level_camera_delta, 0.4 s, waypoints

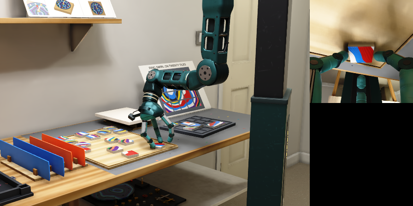R 22 442 1497, 31 94 -15, 80 -17 58, 57, tips 0 -37 153, 31 18 152, -32 19 152. Base. Camera 479, 0 19 98, 100 0 0

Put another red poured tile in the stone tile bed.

R500500500500500500475t500513499i489494500m500500500 B500500500
